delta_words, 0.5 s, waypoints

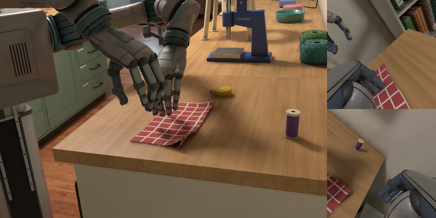R -58 229 622, 1 100 0, 93 -1 -37, 46, tips 15 17 122, 21 78 123, 4 78 123, -13 78 120, -27 80 107. L -22 313 803, -1 100 1, 37 -1 93, 47, tips 15 -17 122, 21 -78 123, 4 -78 123, -13 -79 119, -28 -80 107. Camera 354, -2 37 93, 100 6 0

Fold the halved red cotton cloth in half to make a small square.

R right 0 close 1t500500500i500501500m500500500r500501500l500500500 L right 3 down 28 away 1 tipaway 0 open 1t500500500m501500501r500500500l500500500
